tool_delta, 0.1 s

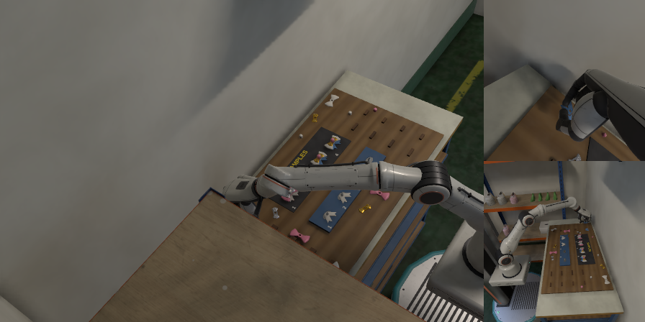R -177 1433 876, -4 100 -3, -87 -2 50, 0, tips 24 52 155, 26 82 157, 9 63 90, -14 59 80, -31 59 73. Base. Camera 2332, -9 79 61, 99 12 0

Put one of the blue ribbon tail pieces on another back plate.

R473477494501500483500t500505498i501494497m500501500r500501500l501500500 B500500500
